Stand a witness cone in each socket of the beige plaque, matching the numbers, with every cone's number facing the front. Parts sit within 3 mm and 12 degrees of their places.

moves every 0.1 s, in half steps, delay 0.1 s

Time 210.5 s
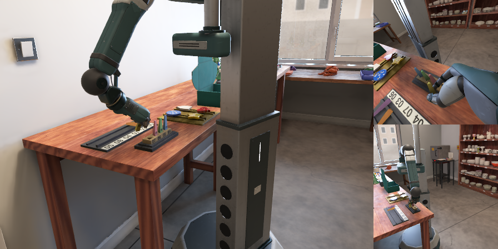C519 R457573481491564576592534483003t515533624i516560625m506544571e475466486

R530514485511480472500
R523510490509486480500
R515506495506492489500
R508502499503496495500
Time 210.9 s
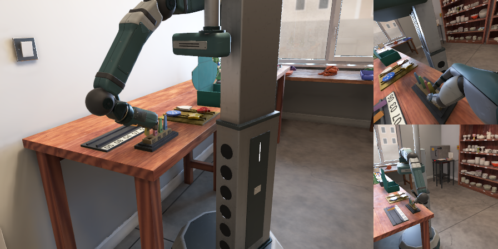C519 R463575477491559580599514500003t515533624i516560625m506544571e479480482

hold
R500500500
R500500500500500500500
hold
hold
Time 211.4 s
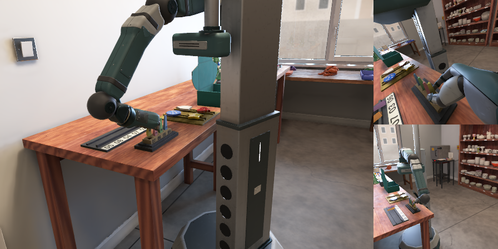C519 R464576477491558581599512502003t515533624i516560625m506544571e480482481

R500504502500498498500
R500508502501498494500
R502510502501498494500
R502512500499498496500
R502510500
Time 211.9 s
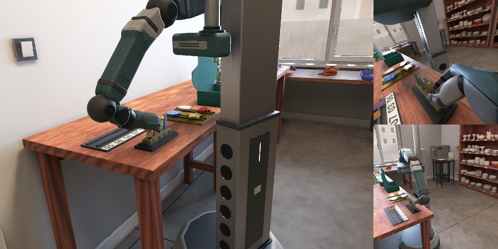C519 R464577477492558581600509503003t515533624i516560625m506544571e480485482

R500508500
R500504500
hold
hold
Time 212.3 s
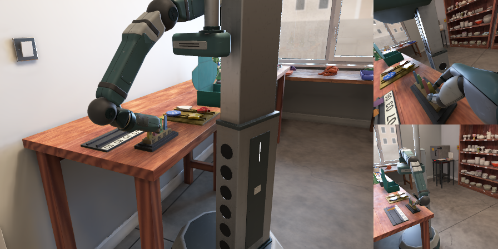C519 R464579477492559580600508504003t515533624i516560625m506544571e480487482

R500504500
R500508500t499503500m500500499
R500510500
R502510500t499502500i500499500
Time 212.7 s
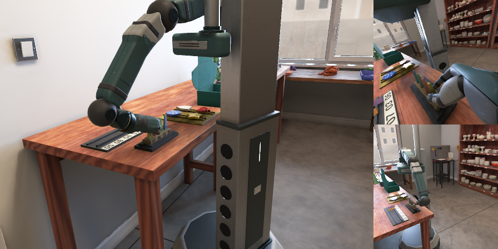C519 R464580477492559580600508504003t515533624i516560625m506544571e480488482

Rt500501499
Rt501499500i500501500m500500501
R500500500t501496500i500503500
Rt501496500i500504500
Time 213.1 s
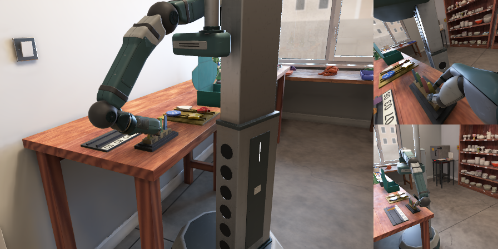C519 R465581477492559580600508504005t515533624i516561625m506544571e481489482

Rt500496500
Rm500500501
Ri499502500m500500502
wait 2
R501494496500500500500m500499501
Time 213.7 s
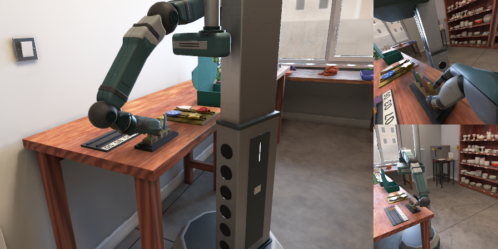C519 R465581477492559580600508504011t515528624i515565625m506544573e481490482

R502486487500498500500
R502468479496496503500
R505450473493494505500
R505426473489494508500
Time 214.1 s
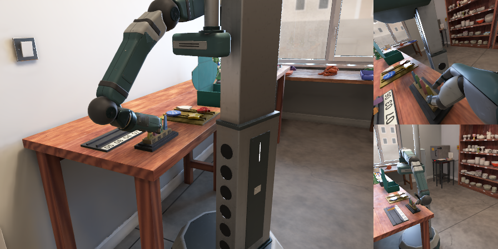C519 R465577474489560579599510506011t515528624i515565625m506543574e481487481

R504416475486496511500
R503426481486496511500
R502448489491498506500
R499474496496500503500
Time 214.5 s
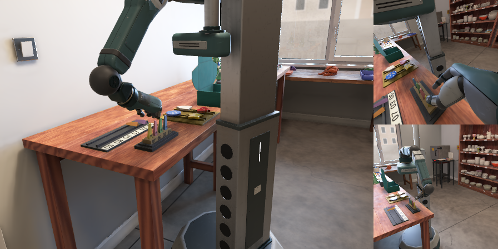C519 R466562469482566573598517508011t515528624i515565625m506543574e484466479

hold
R500500500500500500500
R500500502
hold
hold
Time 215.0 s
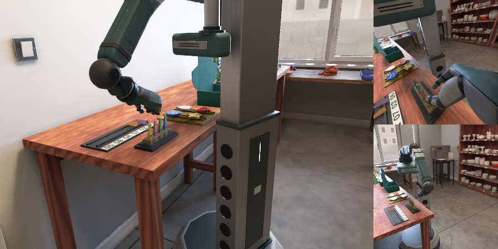C519 R466560468482567572598518508011t515528624i515565625m506543574e484462479

R500500500
hold
hold
hold
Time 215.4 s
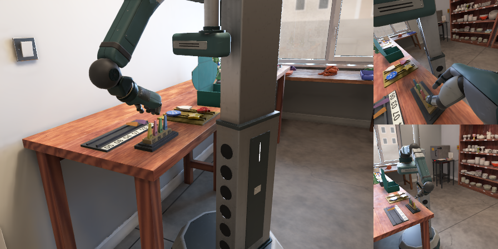C519 R465560468482567572598518508011t515528624i515565625m506543574e484462479

hold
hold
hold
hold
